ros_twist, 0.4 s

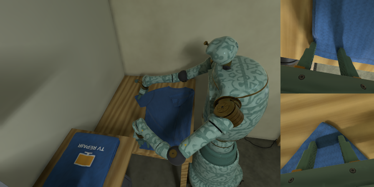R 678 -239 18, 46 -1 -89, -1 -100 0, 46. L 515 241 15, -3 0 -100, -100 -1 3, 45. Base. Camera 250 863 1042, 27 -72 -64, -96 -25 -12

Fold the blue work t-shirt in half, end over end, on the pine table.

right_twist: {linear: {x: 0.003, y: 0.000, z: -0.007}, angular: {x: 0.00, y: 0.00, z: 0.00}}
right_gripper: {position: 0.046}
left_twist: {linear: {x: 0.003, y: 0.000, z: -0.002}, angular: {x: 0.01, y: 0.02, z: 0.00}}
left_gripper: {position: 0.045}
cmd_vel: {linear: {x: 0.000, y: 0.000}, angular: {z: 0.000}}
